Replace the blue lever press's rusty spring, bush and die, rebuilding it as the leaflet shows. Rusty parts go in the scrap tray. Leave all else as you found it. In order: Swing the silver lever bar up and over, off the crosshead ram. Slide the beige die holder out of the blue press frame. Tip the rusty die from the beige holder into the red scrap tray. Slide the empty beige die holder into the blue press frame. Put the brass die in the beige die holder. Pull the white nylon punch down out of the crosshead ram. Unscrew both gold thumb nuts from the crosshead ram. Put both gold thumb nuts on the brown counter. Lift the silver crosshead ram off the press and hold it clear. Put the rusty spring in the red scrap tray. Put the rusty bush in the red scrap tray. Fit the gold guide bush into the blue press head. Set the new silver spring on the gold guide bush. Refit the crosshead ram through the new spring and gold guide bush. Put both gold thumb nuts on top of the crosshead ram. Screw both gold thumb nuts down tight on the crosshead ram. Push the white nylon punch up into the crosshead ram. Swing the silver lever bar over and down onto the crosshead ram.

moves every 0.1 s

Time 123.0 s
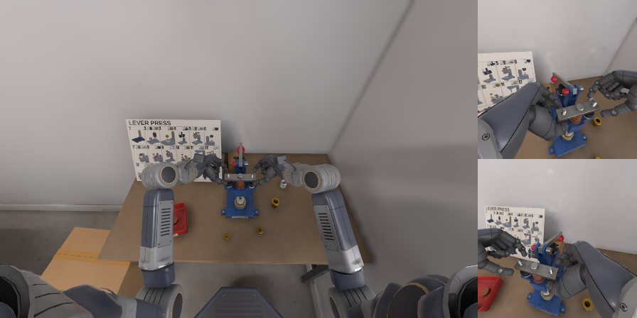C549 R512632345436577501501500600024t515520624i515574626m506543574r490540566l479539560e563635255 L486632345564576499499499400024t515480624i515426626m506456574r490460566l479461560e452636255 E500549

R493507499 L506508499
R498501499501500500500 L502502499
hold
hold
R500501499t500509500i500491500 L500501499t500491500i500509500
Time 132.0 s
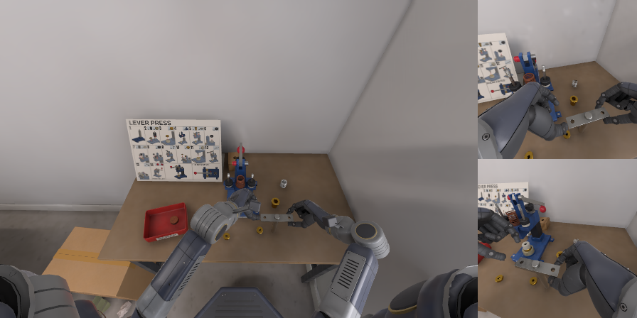C549 R543656317437577501503501600010t517530624i517564625m506545562r490543556l478542551e530633231 L512645322554584502505499400025t515481624i515425625m507457574r490460566l479461560e440637237 E500549

L492479515499490515500
L492480516499490516500
L493480516499490516500
L493480515499490516500
L493480515499490516500
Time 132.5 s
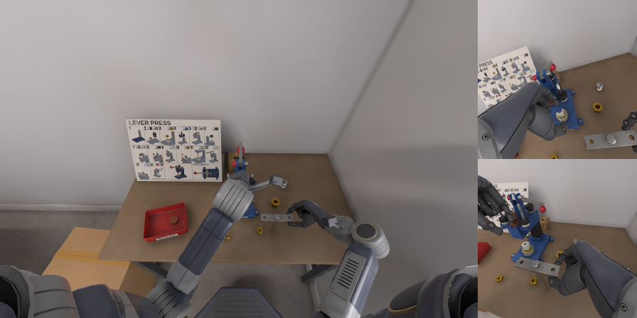C549 R543656317436577501503501600010t517530624i517564625m506545562r490543556l478542551e530633231 L506635331527596507524501403025t515481624i515425625m507457574r490460566l479461560e456635254 E500549

L493481515499490516500e532488526
L492482516499490515500
L492483516499490515500
L492490516499492513500
L492502515500495509500
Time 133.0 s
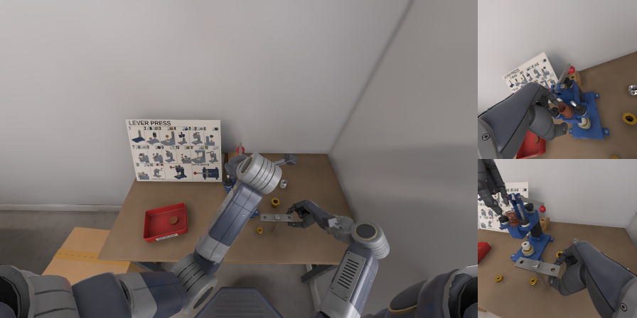C549 R543656317436577501503501600010t517530624i517564625m506545562r490543556l478542551e530633231 L501628340499600507540507408025t515481624i515425625m507457574r490460566l479461560e470629267 E500549

L494508510500497505500
L497504504
hold
hold
hold
Lt500496500i500505500
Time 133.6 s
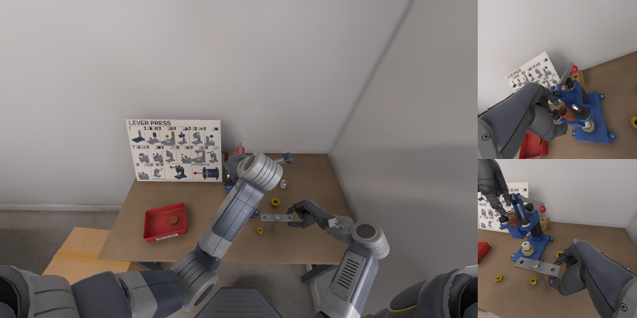C549 R543656317436577501503501600010t517530624i517564625m506545562r490543556l478542551e530633231 L500630342496600507541508409024t515481624i515426625m507457574r490460566l479461560e470628268 E500549

Lt500488500i500513500
Lt500488500
Lt500495500i500503500
Lt501492498i502509497m500500499r500500499l500500499
Lt500498500i500504500m499500500r500499500l500499500
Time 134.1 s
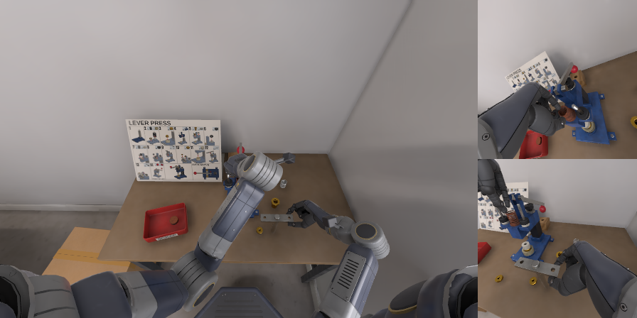C549 R543656317436577501503501600010t517530624i517564625m506545562r490543556l478542551e530633231 L500630342496600507541508409004t515467624i516440624m507456574r490460565l479461559e470628268 E500549

Lt500498500
Lt500495499i500504499
Lt502481494i503517493m500500497r500500497l500500498
Lt500500501i500498500m501500500r500501500l500501500
hold
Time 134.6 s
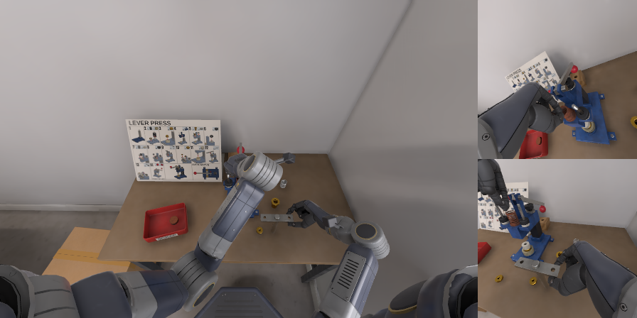C549 R543656317436577501503501600010t517530624i517564625m506545562r490543556l478542551e530633231 L500630342496600507541508409000t516461623i516445624m506457573r490460565l478461559e470628268 E500549

Lm500500502r500500502
hold
Lt500501500
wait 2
L499501499
L499507499
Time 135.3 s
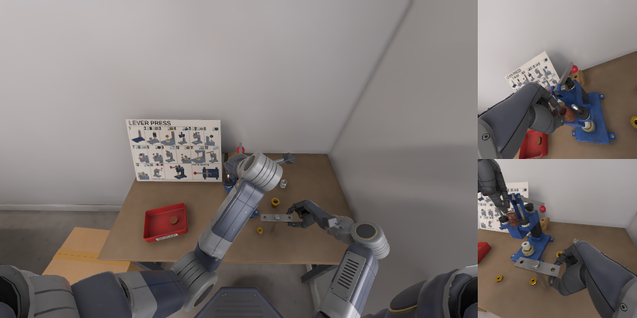C549 R543656317436577501503501600010t517530624i517564625m506545562r490543556l478542551e530633231 L500630342497600508541508409002t515466625i516440625m506456574r490460566l478461560e470628268 E500549

L500512499501499500500
L500513499
L500512498
L499507498
hold
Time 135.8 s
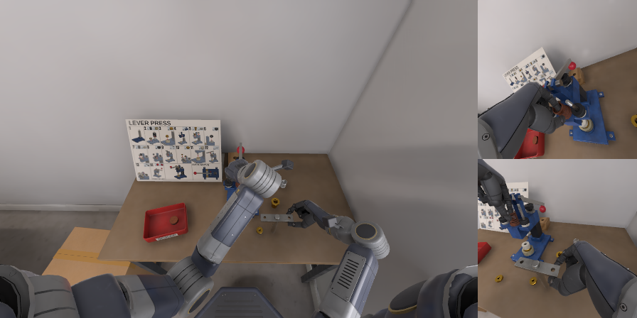C549 R543656317436577501503501600010t517530624i517564625m506545562r490543556l478542551e530633231 L500636342496600508542509410002t515466625i516440625m506456574r490460566l478461560e468630265 E500549

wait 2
Lt500494500i500503501
hold
Lt500494500i500505500
Lt500495500i501507500
Lt500496499i501505499
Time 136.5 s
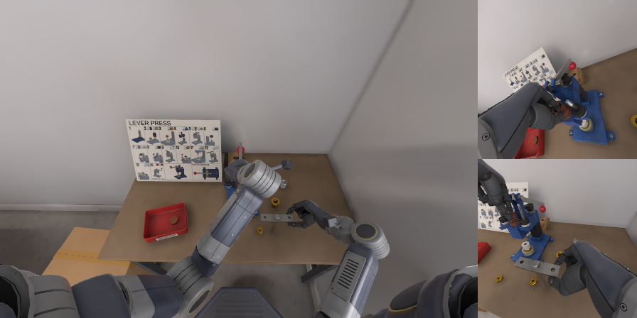C549 R543656317436577501503501600010t517530624i517564625m506545562r490543556l478542551e530633231 L500636342496600508542509410000t515461625i516443626m506456574r490460566l478461560e468630265 E500549

Lt501491496i502510496m500500498r500500498l501499499
Lt501485494i502515494m500500497r500500497l501500497
Lt502483493i503515493m500500497r500500497l501500497
L500499499i503515494m500500497r500500497l501500497
L500498499m500500497r500500497l501500497
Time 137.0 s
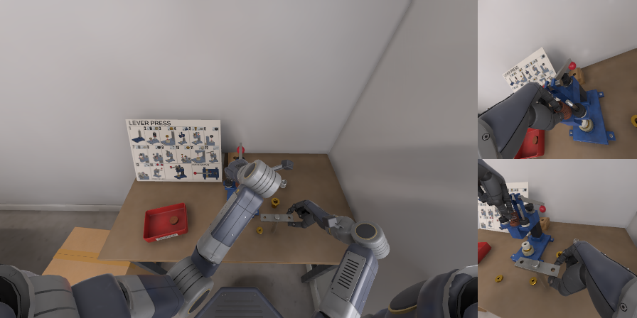C549 R543656317436577501503501600010t517530624i517564625m506545562r490543556l478542551e530633231 L500636342496600508542509410000t515459624i517446625m506456571r490460563l479461557e468630265 E500549

L500496499m500500497r500500497
L499496499m500500497r500500497l500500498
L499495499
L499493499t503485495m500500497r500499497l500499498
L499491499
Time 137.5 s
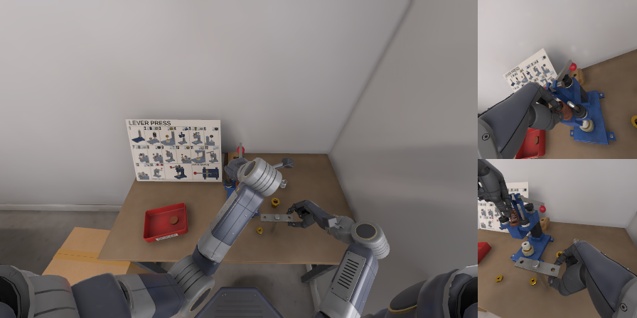C549 R543656317436577501503501600010t517530624i517564625m506545562r490543556l478542551e530633231 L500634342496600508542509410000t514458624i518446626m506456567r491460559l479461553e469629266 E500549

L500492499t504485495m500500497
L500494499t504485494m500499498r499499499l500499499
hold
hold
Rt504529488i503473489 Lm500499499r500499499l500499499
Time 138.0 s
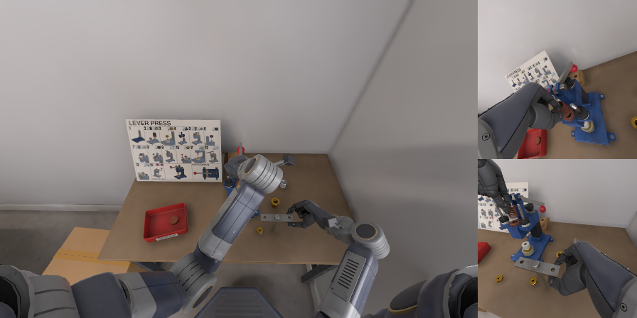C549 R543656317436577501503501600010t517530624i517564625m506545562r490543556l478542551e530633231 L500631342496600508542509410000t515458624i518445626m506455563r490459557l479459551e470629267 E500549

hold
hold
L495492496
L488486491
L475493482
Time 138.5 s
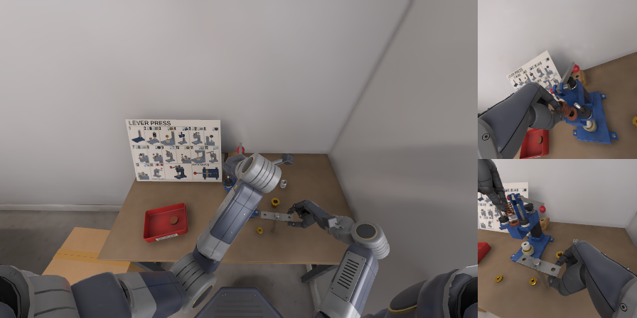C549 R543656317436577502503500600010t518530624i515564625m506545562r490543556l478542551e530633231 L499629341496600508542509410000t515458624i518445626m506454563r490458556l478458551e469629267 E500549

Rt501529488 L463506474
L457513470t505486494r500499500
L456514469
L456514469500500500500
L457514470
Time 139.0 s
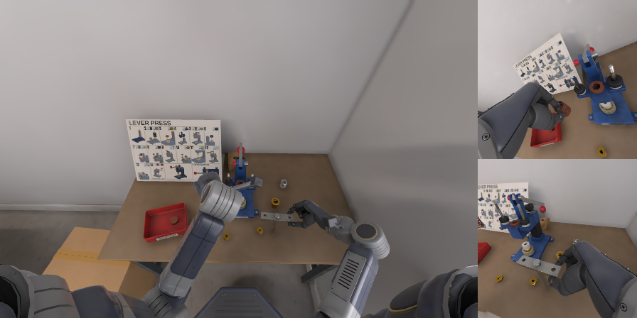C549 R543656317436577502503500600010t517530624i515564625m506545562r490543556l478542551e530633231 L476635325497600509542509409000t516458624i518445626m506454563r490457556l478458551e452636250 E500549

L457514470500500500500
L457514470
L456515471
L455517474
L454519483
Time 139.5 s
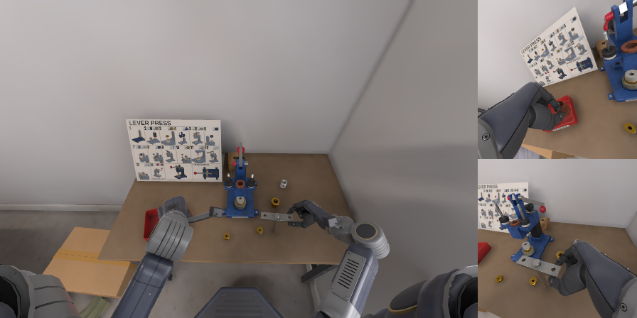C549 R543656317436577502503500600010t517530624i515564625m506545562r490543556l478542551e530633231 L452643310497600509541509409000t516458624i518445626m506454563r490457556l478458551e431632222 E500549

Rt501529488i505472489 L454522493e482479457
L455524505e493487474
L457525515500500500500
L460526524
L463526529
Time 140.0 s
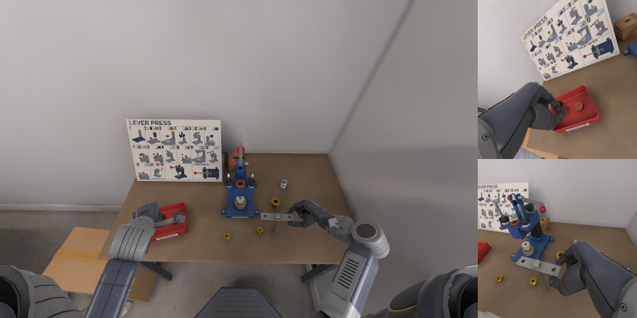C549 R543656317437577502503500600010t516530624i515565625m506545562r490543556l478542551e530633232 L428656315498600508541508409000t516458624i518445626m506454563r490457556l478458551e429628211 E500549

L466528530501500500500
L471531527
L482537518
L493540508
L499531502
